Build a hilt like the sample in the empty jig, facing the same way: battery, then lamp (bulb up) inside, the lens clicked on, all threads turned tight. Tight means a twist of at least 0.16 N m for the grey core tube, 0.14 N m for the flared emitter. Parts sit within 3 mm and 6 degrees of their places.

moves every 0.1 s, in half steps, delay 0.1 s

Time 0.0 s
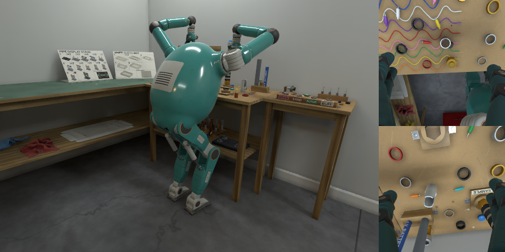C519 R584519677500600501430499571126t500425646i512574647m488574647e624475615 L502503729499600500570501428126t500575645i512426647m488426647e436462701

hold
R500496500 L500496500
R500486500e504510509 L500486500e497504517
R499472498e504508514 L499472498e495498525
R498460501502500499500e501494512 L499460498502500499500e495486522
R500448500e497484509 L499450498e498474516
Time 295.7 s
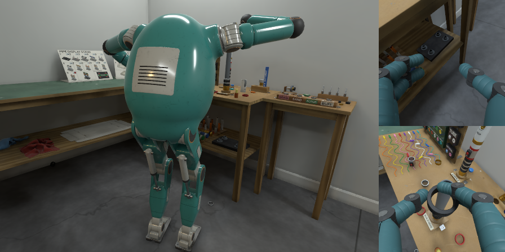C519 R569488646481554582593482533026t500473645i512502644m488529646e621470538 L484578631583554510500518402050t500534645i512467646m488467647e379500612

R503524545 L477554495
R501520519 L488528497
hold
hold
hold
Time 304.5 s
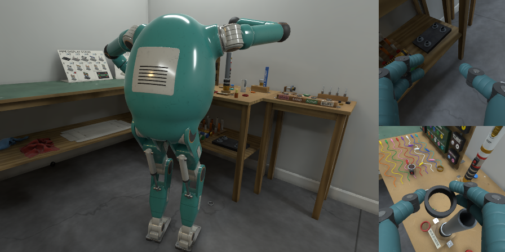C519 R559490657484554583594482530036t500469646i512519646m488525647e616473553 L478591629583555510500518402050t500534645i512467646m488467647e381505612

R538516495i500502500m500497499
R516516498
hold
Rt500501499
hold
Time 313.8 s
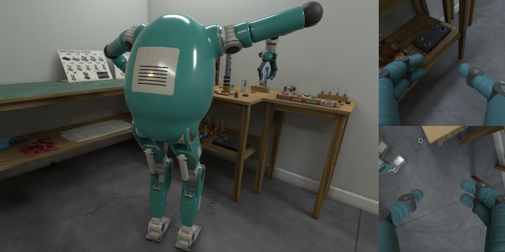C519 R610532574500600505589498546054t500464646i512535646m488535647e621461499 L478591629583555510500518402050t500534645i512467646m488467647e381505612

R468524449493502500500e491494474
R483520473
R493510490
hold
hold
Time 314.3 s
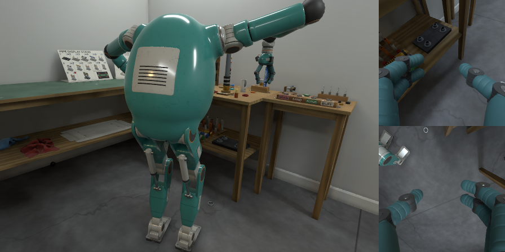C519 R604536564500600500589500545054t500464646i512535646m488535647e618459493 L478591629583555510500518402050t500534645i512467646m488467647e381505612

hold
E507504
E528515
E560533
E594551
E622567
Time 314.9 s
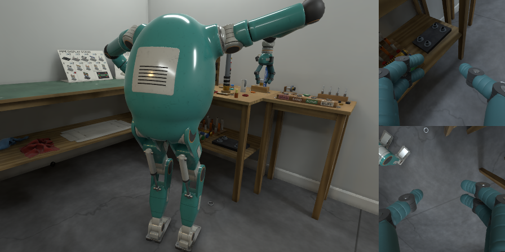C519 R604536564500600500589500545054t500464646i512535646m488535647e618459493 L478591629583555510500518402050t500534645i512467646m488467647e381505612

E640576
E646580
E638575
E616564
E584546
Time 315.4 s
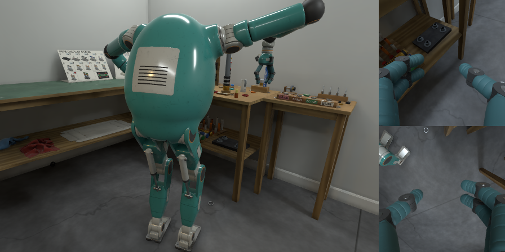C519 R604536564500600500589500545054t500464646i512535646m488535647e618459493 L478591629583555510500518402050t500534645i512467646m488467647e381505612

E549527
hold
hold
hold
hold
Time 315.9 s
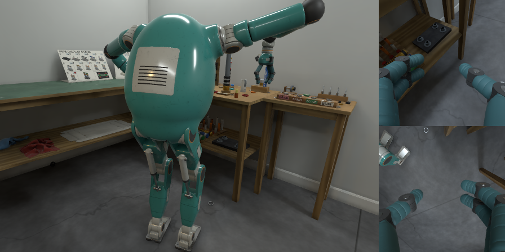C519 R604536564500600500589500545054t500464646i512535646m488535647e618459493 L478591629583555510500518402050t500534645i512467646m488467647e381505612

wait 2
L492482498501498503500
L481466497501496507500
L471462494501492516500
L466468491499490524500e447500446
L459472492499488529500e452506444
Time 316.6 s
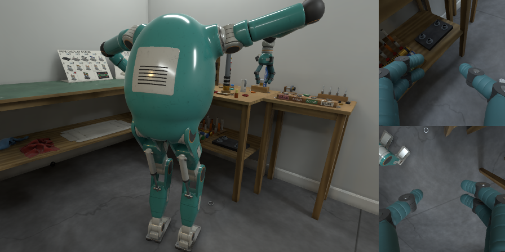C519 R604536564500600500589500545054t500464646i512535646m488535647e618459493 L475585629579560513502519402050t500534645i512467646m488467647e375502607

L460474495500484531500e467496460
L461476498499482533500e482484479
L461478498496482534500e492478494
L460478495492484532500
L463480494491484531500
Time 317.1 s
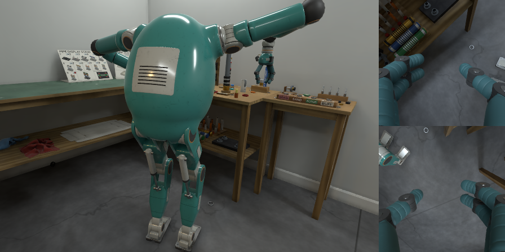C519 R604536564500600500589500545054t500464646i512535646m488535647e618459493 L463579627556580520509518402050t500534645i512467646m488467647e367499598

L463480494491484531500
L463482494488482532500
L462482496486482531500
L463482494486482531500
L463482494484482530500
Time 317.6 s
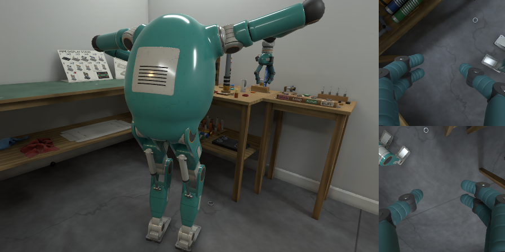C519 R604536564500600500589500545054t500464646i512535646m488535647e618459493 L452575625528594518520512403050t500534645i512467646m488467647e368494601

L464482495484482527500
L463482497484480527500
L464484495482480527500
L460484495481480524500
L458482494482482522500
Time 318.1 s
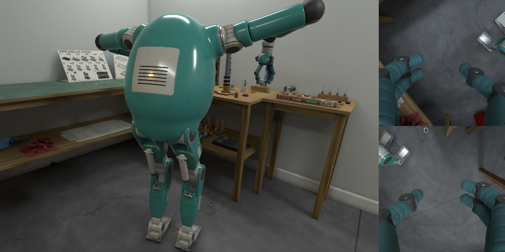C519 R604536564500600500589500545054t500464646i512535646m488535647e618459493 L442570623500600505535505406050t500534645i512467646m488467647e372492605

L458480494486486518500
L461482493492492512500
L472488497495496504500
hold
hold
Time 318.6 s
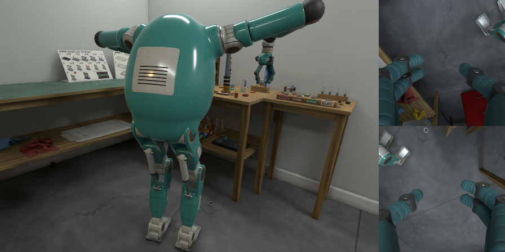C519 R604536564500600500589500545054t500464646i512535646m488535647e618459493 L431565622488599494544500410050t500534645i512467646m488467647e370488604

hold
R488516496500498500500 L495510497500494500500
R478534491500494500500 L488518494501486498500
R470548489500484500500 L485520494501478498500
R467554490500474500500 L487518495504470497500
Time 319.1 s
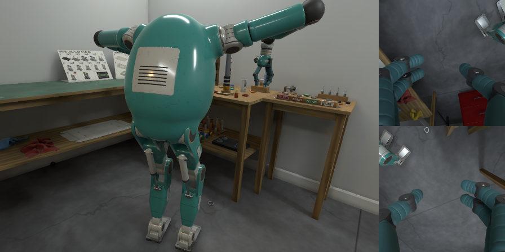C519 R602539563500600500588500547054t500464646i512535646m488535647e619459494 L430567621488599493549500413050t500534645i512467646m488467647e370487603

R467556490500468500500 L489518494504464497500
R470556489500468500500 L489518494502462496500
R478560491500468500500 L489518494503464495500
R485564494499466502500 L489516494505464496500
R493568496499466502500 L489516494504464497500
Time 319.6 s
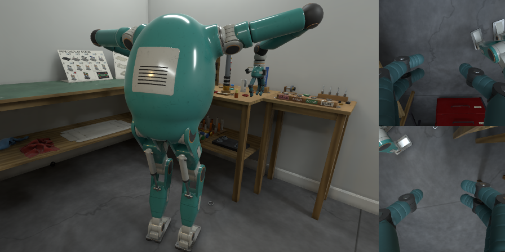C519 R594554561500600500573500569054t500464646i512535646m488535647e621463499 L427572620494600493573500432050t500534645i512467646m488467647e367486599

R496566498500466500500 L489518494504464497500
R496566498501466498500 L488518494504464497500
R496566498500466500500 L488516494504464497500
R498568499500468500500 L489516494504464497500
R500566500502472501500 L491518495505464498500
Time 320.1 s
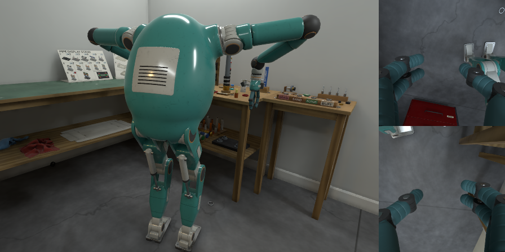C519 R592573560500600499547501588054t500464646i512535646m488535647e625473507 L424577618498600495592500460050t500534645i512467646m488467647e364484596

R498558499502482501500 L491520495504462500500
R500542500500492500500 L491520495504464500500
R500524500 L493520496504464500500
L496520495504466497500e502500501
L499522497503474499500e501508503
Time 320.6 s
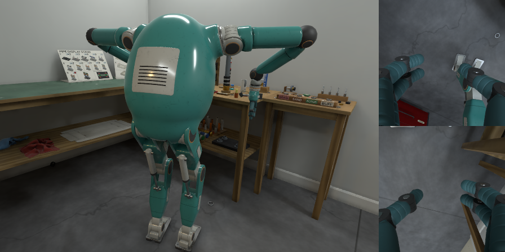C519 R592586560500600500534500594054t500464646i512535646m488535647e626481512 L422582617500600499600500494050t500534645i512467646m488467647e363485594

R500498500 L498522499503484499500
L498514499502492501500
hold
hold
hold
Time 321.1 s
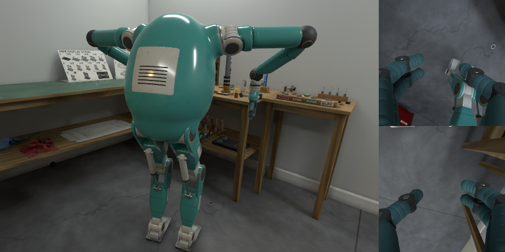C519 R592586560500600500534500594054t500464646i512535646m488535647e626481512 L421586616500600500600500508050t500534645i512467646m488467647e363487595

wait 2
R500502500 L499502502
R501508498e501504503 L500508500e499506502
R499516497e501514503 L499516497498500499500e499512502
R499522497e502524501 L499522497e499520502
R500524500500500500500e503528499 L499524502500500500500e499524502
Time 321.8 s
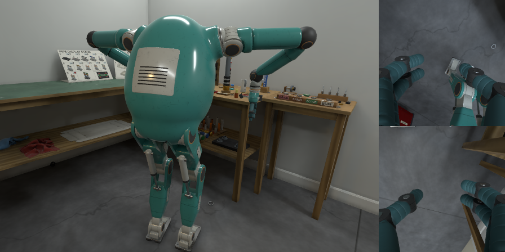C519 R592588559500600499534501594054t500464646i512535646m488535647e626483512 L421588616500600499600500508050t500534645i512467646m488467647e363489595

R499536497e503536504 L500536496e501532507
R500538500e503538504 L500538500e503532508
R500542500500500500500e503542504 L500544500e503536508
R500546500e503544504 L499546502e502540505
R500550500e503546504 L500548500e501544507
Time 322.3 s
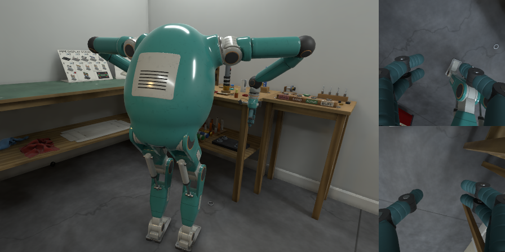C519 R592597559500600499534501594054t500464646i512535646m488535647e627492513 L421598616500600499600500507050t500534645i512467646m488467647e364497596

R499548502e503546504 L500548500e501542507
R502542501e500542504 L500544500e501540507
R500542500e501538503 L500542500e503536506
R500544500e502540505 L500542500e503536506
R499542502e502540505 L501542503e503538506
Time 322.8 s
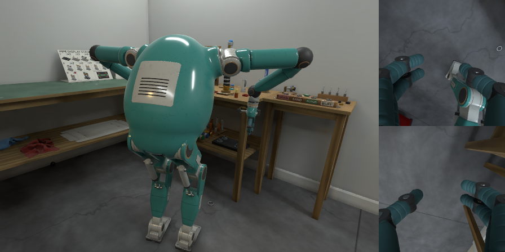C519 R592610559500600499534501594054t500464646i512535646m488535647e628504514 L421610616500600499600500507050t500534645i512467646m488467647e364508598

R499542502e501542503 L500544500e502540505
R500544500e501542503 L500544500e502538505
R503546499e503542504 L500544500e503538506
R502538501e503536504 L499538502e504532505
R500536500e501534503 L499536502e503532504
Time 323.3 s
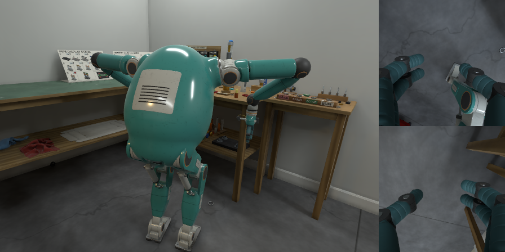C519 R592622559500600499534501594054t500464646i512535646m488535647e628516515 L421622616500600499600500507050t500534645i512467646m488467647e365519600

R498542499e502538505 L500542500e502538505
R499546502e503542508 L500546500e502542505
R501544503e502540505 L502544501e503538508
R500544500e502540505 L500544500e504538509
R500542500e502538505 L500544500e504536509
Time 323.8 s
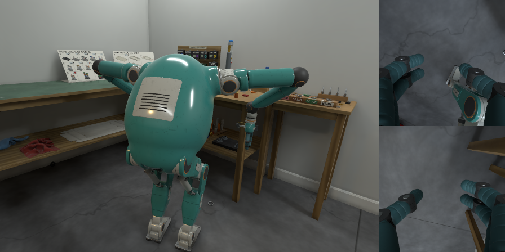C519 R592633560500600499534501594054t500464646i512535646m488535647e629526517 L421633616500600499600500507050t500534645i512467646m488467647e365529601

R500546500e503540508 L500546500e505536512
R500544500e503538508 L499544502e505532512
R500542500e503536508 L500542500e506532510
R502542501e503538508 L500542500e506534510
R500544500e502538510 L500542500e507532513
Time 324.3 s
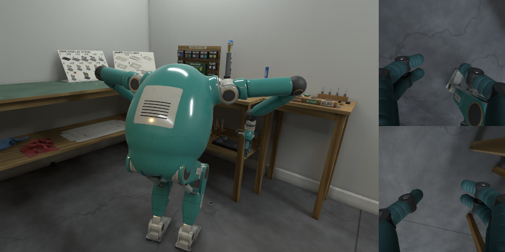C519 R592645560500600499534501594054t500464646i512535646m488535647e629536519 L421645616500600499600500507050t500534645i512467646m488467647e367538604

R500544500e503536511 L500544500e509532514
R500540500e501534512 L500542500e510528516
R500542500e503536513 L499544502e510530516
R500542500e503534513 L499540502e510528516
R500540500e503534513 L500536500e511524514
